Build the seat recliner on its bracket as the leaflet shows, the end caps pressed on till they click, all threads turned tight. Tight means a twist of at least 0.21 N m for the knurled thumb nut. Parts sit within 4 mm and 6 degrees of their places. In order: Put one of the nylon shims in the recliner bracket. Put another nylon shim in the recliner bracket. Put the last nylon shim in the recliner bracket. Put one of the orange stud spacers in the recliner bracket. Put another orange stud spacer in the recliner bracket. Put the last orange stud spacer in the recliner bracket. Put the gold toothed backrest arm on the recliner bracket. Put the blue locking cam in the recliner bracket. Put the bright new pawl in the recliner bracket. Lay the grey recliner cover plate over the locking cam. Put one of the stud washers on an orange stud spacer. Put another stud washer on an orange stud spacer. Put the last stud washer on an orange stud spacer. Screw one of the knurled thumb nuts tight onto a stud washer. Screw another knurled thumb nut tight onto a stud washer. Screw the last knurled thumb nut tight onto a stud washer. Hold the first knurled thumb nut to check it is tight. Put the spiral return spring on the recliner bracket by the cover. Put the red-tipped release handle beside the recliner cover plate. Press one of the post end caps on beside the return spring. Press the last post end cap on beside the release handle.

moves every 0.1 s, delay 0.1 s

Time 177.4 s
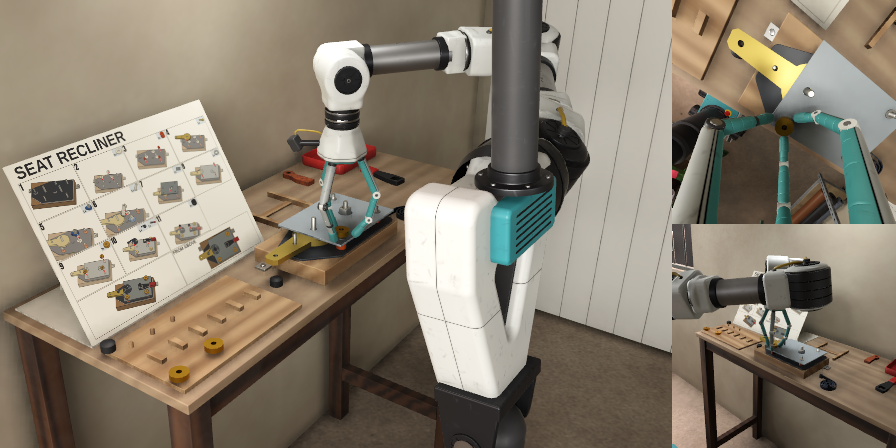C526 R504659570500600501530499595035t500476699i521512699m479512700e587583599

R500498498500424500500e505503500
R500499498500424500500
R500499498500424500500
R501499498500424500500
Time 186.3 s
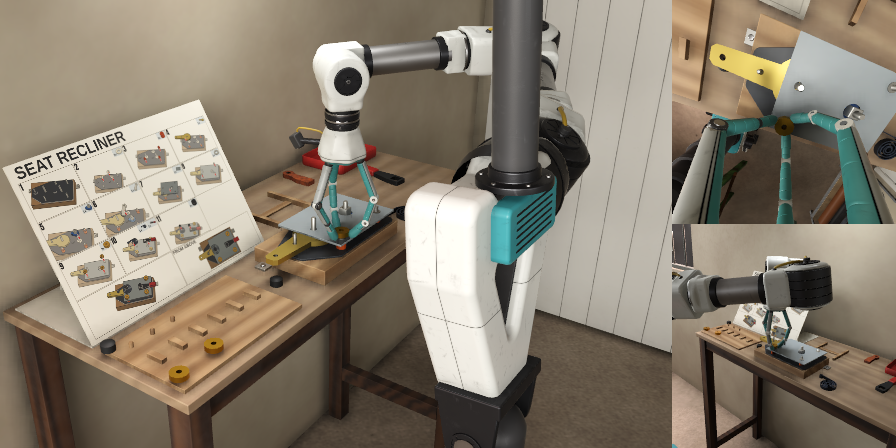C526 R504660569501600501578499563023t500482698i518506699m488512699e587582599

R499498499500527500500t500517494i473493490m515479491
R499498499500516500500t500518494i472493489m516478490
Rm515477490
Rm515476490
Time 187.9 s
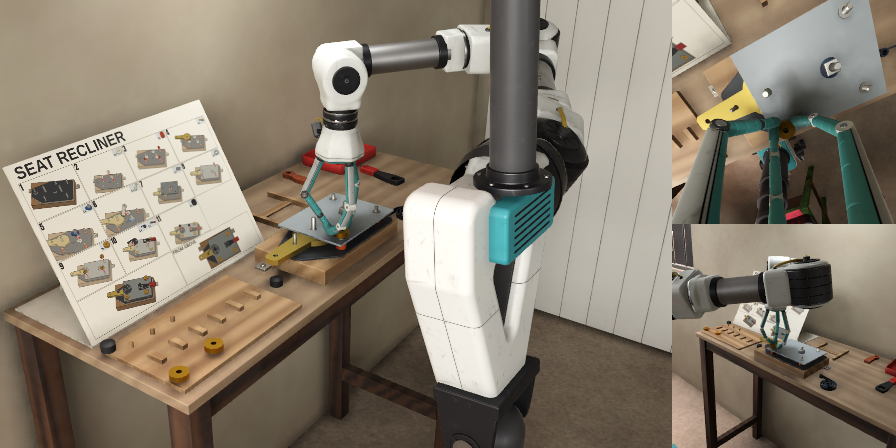C526 R503660571500600500600500500017t500488696i513510698m493486692e587582599

Rt501506498i481492492m511511499
Rt501503499i484495494m507513501
Rt501502500i488497496m504510501
Rt500501500i495499499m501503501
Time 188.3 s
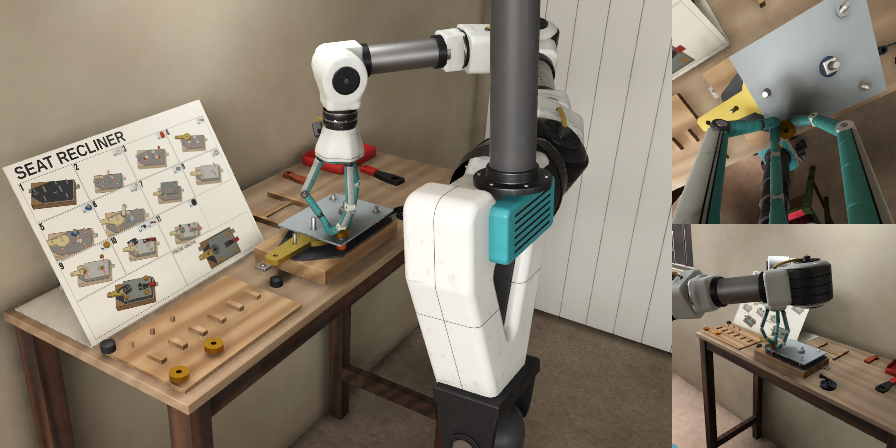C526 R503660570500600501600500499018t500487697i515510698m493488692e586582599

Rt500500499i499500500m499500500
Rt500500499i500501500
Rt500499499i500502499m498503500
Rt500499500i500502500m497504501
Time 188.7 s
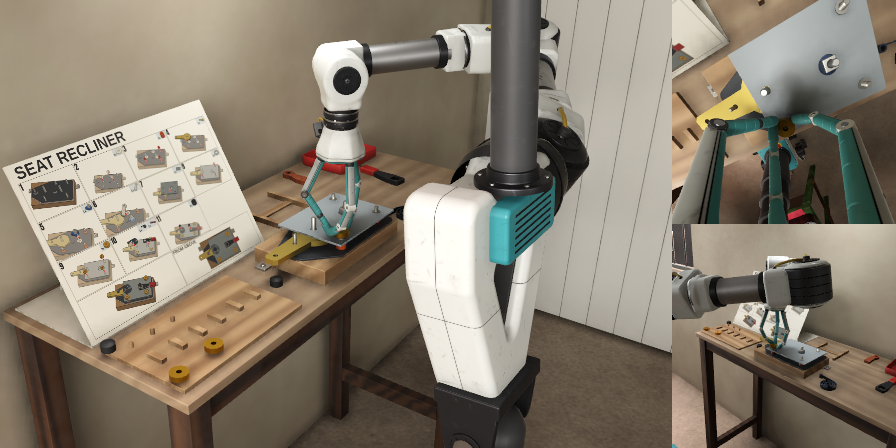C526 R503660570500600500600500498023t500484697i517511699m492486692e587582598

Rt500495501i503503500m492510503
Rt500491502i506504500m485521506
Rt500489502i507503500m480525507
Rt500495501i503501500m480526507
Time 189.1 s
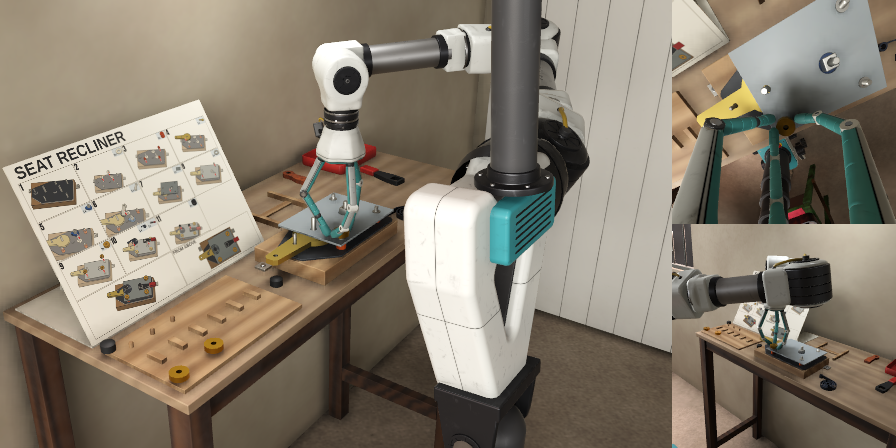C526 R504660569501600500600499499038t500474699i523515699m478504697e587582598

R501498499i500499501m496513503
R500492499m505503501
R500486499500499501500m508498500
R500487499
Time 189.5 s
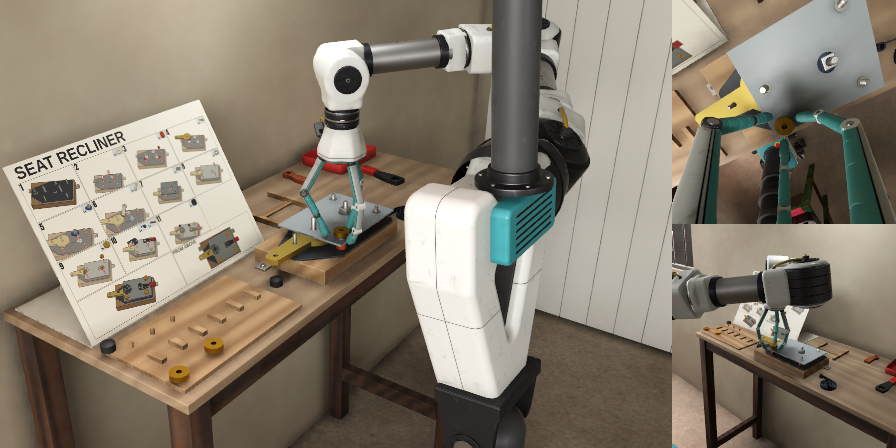C526 R504658570500600500600500499042t500473699i523514700m476515700e587582598

R501491498t500500501
R501496498500500500500
hold
hold
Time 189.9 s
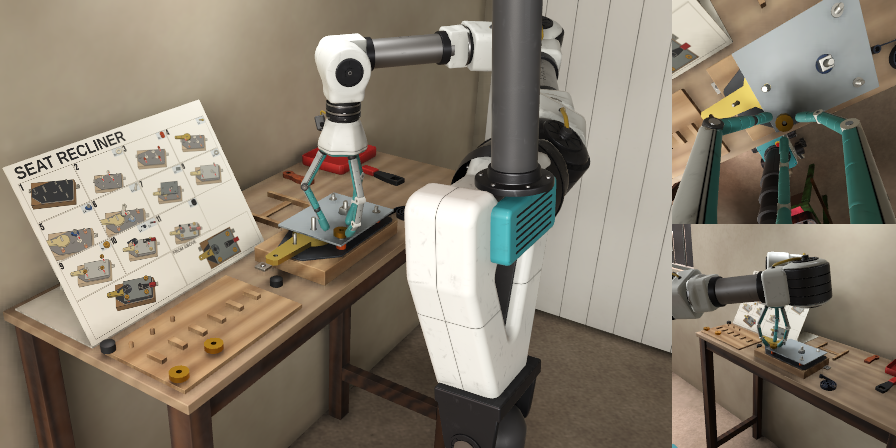C526 R504656569500600500600500499041t500473700i523514700m477513700e588581598

R497491494500496500500
R493486487500490500500
R483487473500479500500
R475495459500468500500e459485499
R467503447500459500500e444483497
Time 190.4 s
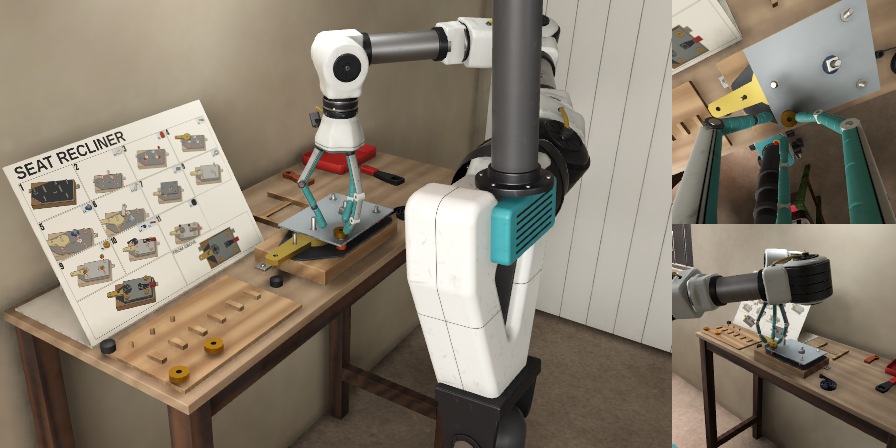C526 R501653565500600500599500513041t500473700i523514700m477513700e580578598

R463508441500454500500
R462510438500451500500
R461511436500450500500
R462512436500450500500
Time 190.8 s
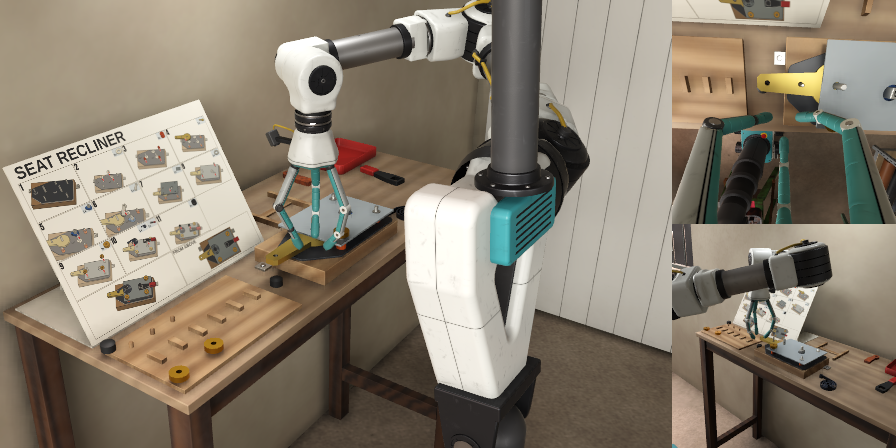C526 R489656547501600501581499559041t500473700i523514700m477513700e557574596

R461512436499450501500e430500480
R462512436499449501500
R461511436499449501500
R462512436499449500500
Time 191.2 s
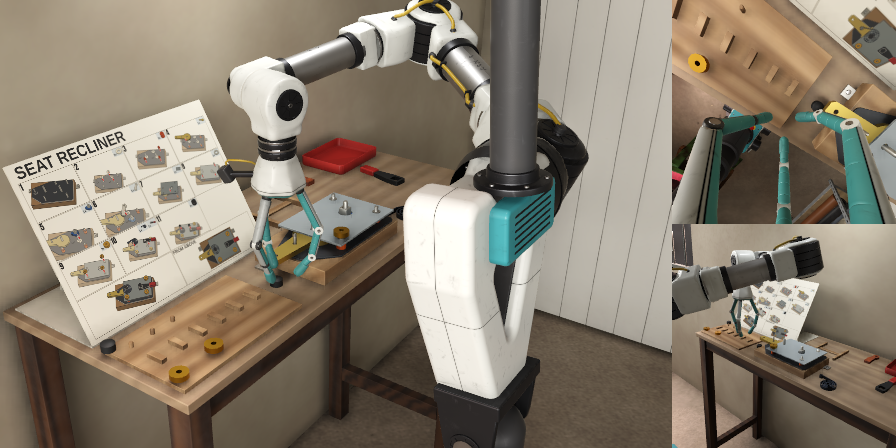C526 R476660528500600501537499593041t500473700i523514700m477513700e533573589

R461511437499450500500e436512464
R462512438500451500500e441511462
R464510441500454501500e446512460
R471509450500461501500e458510466
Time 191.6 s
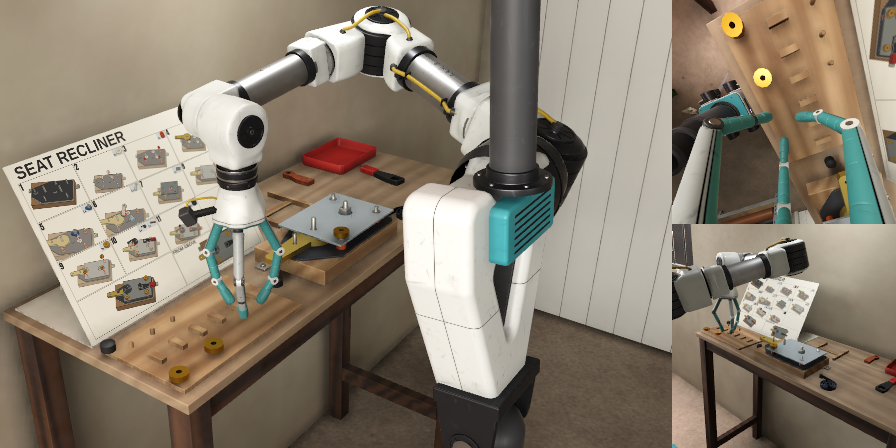C526 R463664509501600501483500598041t500473700i523514700m477513700e512577576

R478506461499470501500
R487503476499481501500
hold
hold
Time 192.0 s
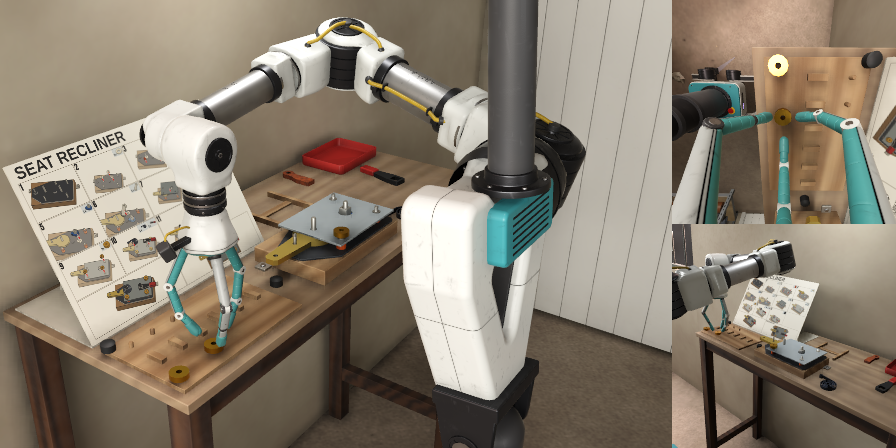C526 R456666497500600500452500588041t500473700i523514700m477513700e504579569

hold
hold
hold
R501505499
R501511499
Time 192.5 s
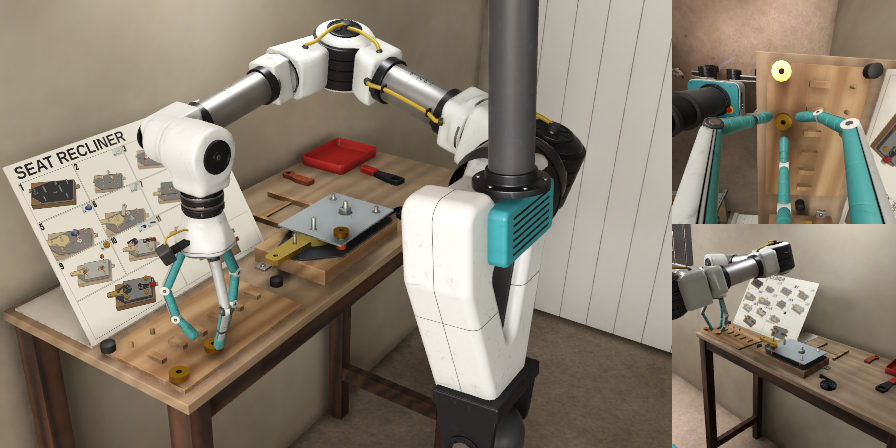C526 R455666497500600500451500587041t500473700i523514700m477513700e504579569

R501514499
R500513499
R500508498
hold
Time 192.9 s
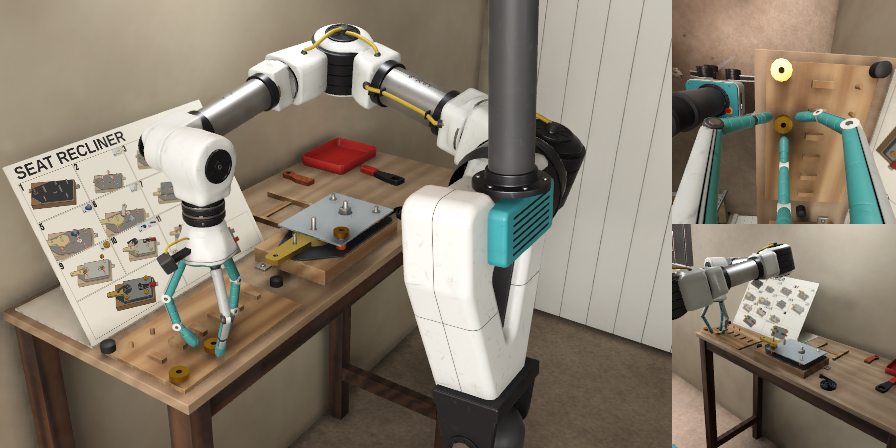C526 R456670497500600500451500587041t500473700i523514700m477513700e503581569

hold
hold
hold
Rt500506500i496497500m505497500
hold
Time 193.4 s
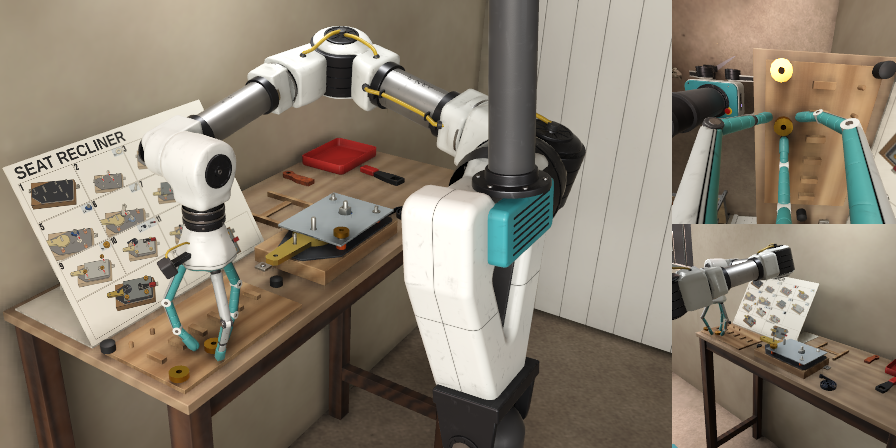C526 R456671496500600500451500587038t500475700i522513700m478513700e503582569

Rt500506500i495497500m505497500
Rt500502499i499499499m502499499
Rt500509498i490494497m510494497
Rt500515495i483490494m518489493
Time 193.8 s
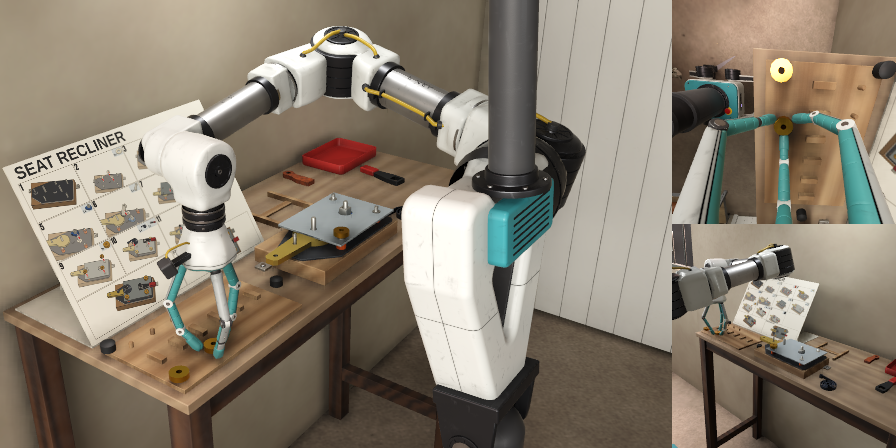C526 R456671496500600500451500587026t500481699i517510699m483510699e503582569

R501495500t500512496i486492495m514491495
R502488501t500512496i486492495m515490494
R508482510500498500500t500513496i485490495m516489494
R517479525501495500500i484489494m517489493
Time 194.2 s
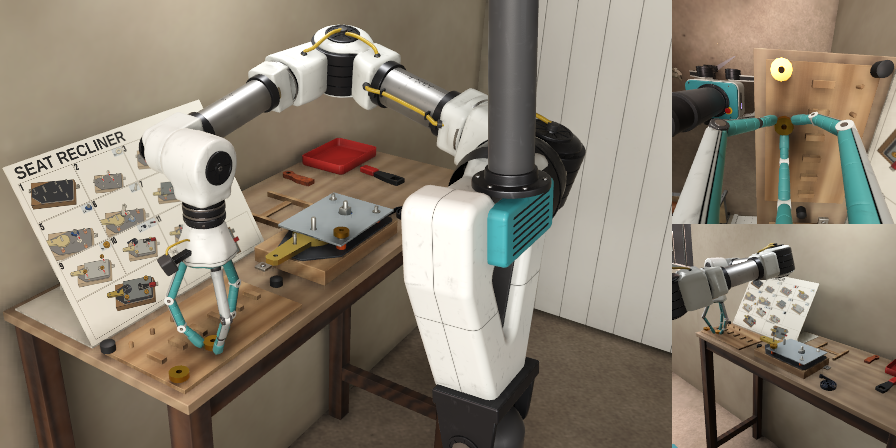C526 R456669497500600500450500587023t500482699i515510699m484510699e504580570

R526480540501492500500
R533483552500490500500i485490494e551496542
R537485558500488499500e559497544
R539486560500488499500e565499543
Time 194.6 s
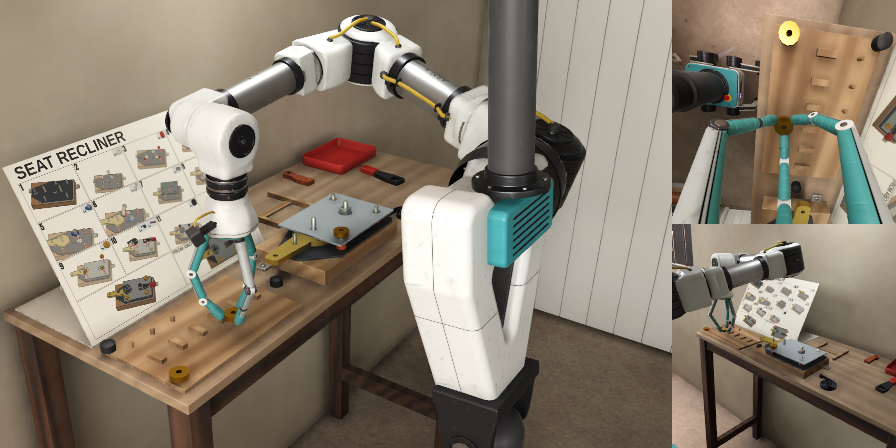C526 R465663512499600500442500582023t500482699i515509699m485510699e519578582

R539486560500488499500e567503539
R539487560500488499500e571505536
R539487561501488499500t500514495i484489493m517488493e574507532
R539487561501488500500e577507527
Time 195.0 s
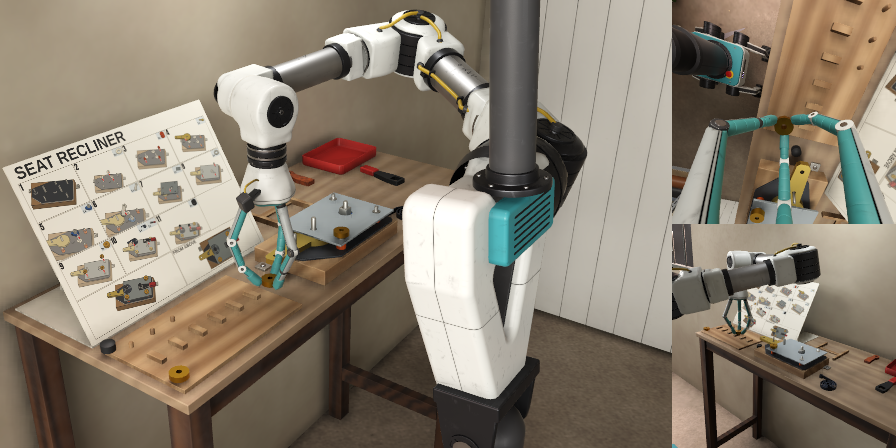C526 R478659532500600499432500573023t500482699i515509699m485510699e542579594

R540486561501488500500i483488493m518488493e577508522
R540486560501488499500t500516495i481487492m520487492e576509516
R540487560501488499500t500519494i478486491m523485490
R539487560501488499500t500520493i477485490m525484489
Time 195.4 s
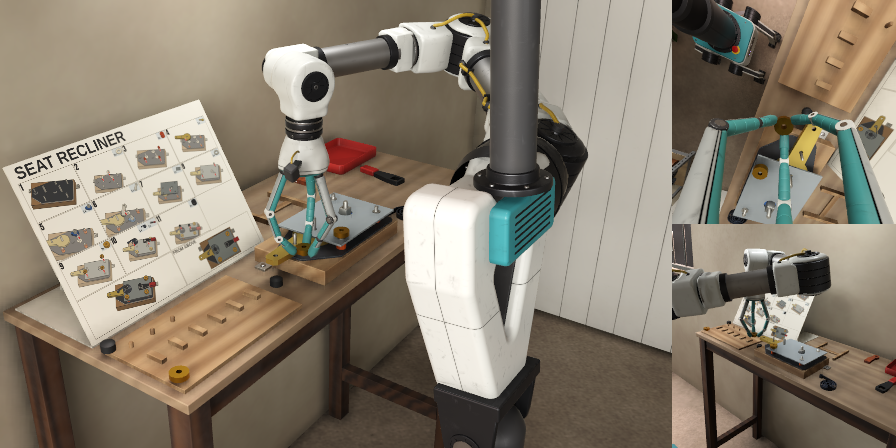C526 R491655551499600500422500563023t500482698i515509698m485509699e566582599

R539487561500488499500
R539486561500488499500m524484489
R539486561501488499500m523484490e565514495
R539486561501488499500e559512492
